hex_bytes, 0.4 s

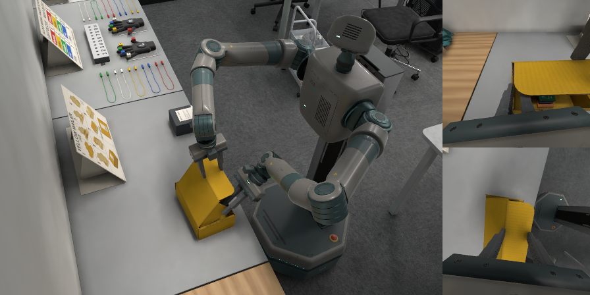R 14 1206 946, 12 99 6, 90 -14 42, 60. L 62 1296 833, -65 69 -33, -51 -7 85, 16. Base. Camera 1427, 3 75 66, 100 -4 0

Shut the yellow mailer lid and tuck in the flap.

7FA8018037F38087FE8638127F978880380A828E04800800800
